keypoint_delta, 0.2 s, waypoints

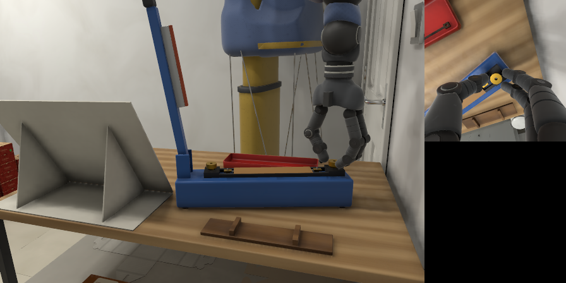R 269 246 717, 0 100 0, 68 0 -73, 26, tips 0 -25 177, 15 24 178, -15 23 178. Base. Camera 356, -1 27 96, 100 4 0

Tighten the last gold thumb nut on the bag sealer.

R499501500493499483507499518t500500500i500501500m500500500 B500500500
